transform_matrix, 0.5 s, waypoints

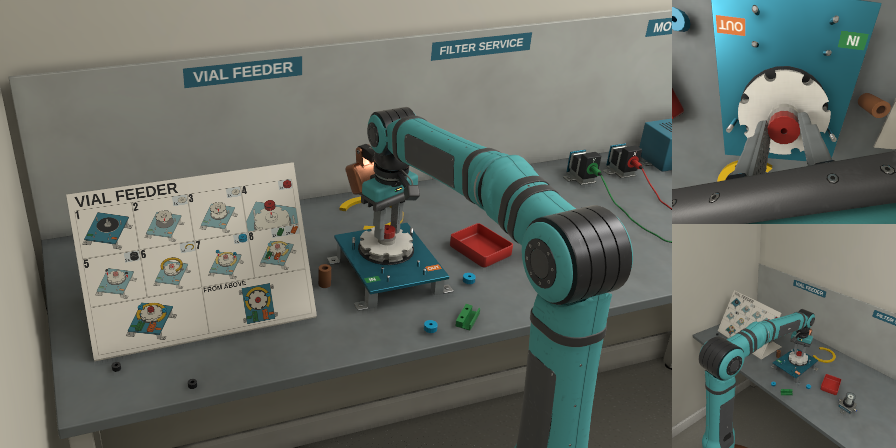R 572 -288 100, 0 0 -100, 25 97 0, 33. Camera -206 934 1012, 51 -68 -53, -79 -61 2
matrix: -0.969 0.247 0.004 0.572 0.247 0.969 -0.002 -0.288 -0.005 -0.001 -1.000 0.100; gripper: 0.033

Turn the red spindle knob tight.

matrix: -0.306 0.952 0.000 0.573 0.952 0.306 -0.003 -0.288 -0.003 -0.001 -1.000 0.100; gripper: 0.023
